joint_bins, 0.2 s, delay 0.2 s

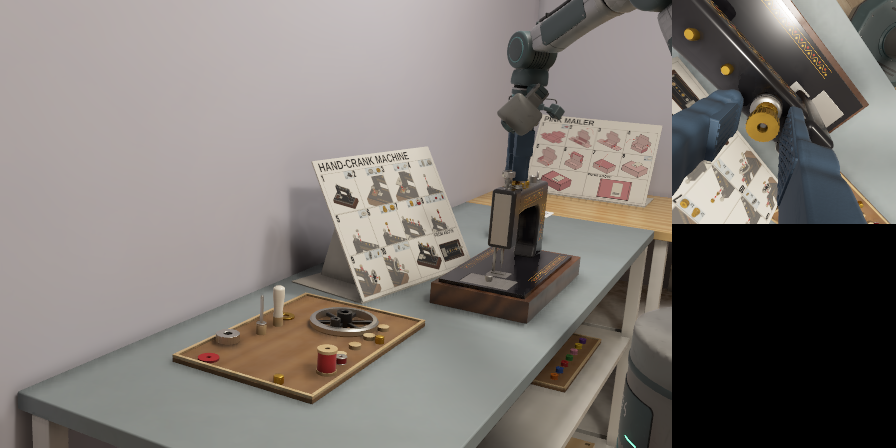R joints 63 29 86 1 65 -71, 302 -521 257, 0 1 -100, -15 99 1, 34. Torso joints 167. Base. Camera 498 1157 521, 10 -97 -23, -99 -11 5

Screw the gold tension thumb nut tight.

130 129 127 127 128 37 97 128 128 128 128
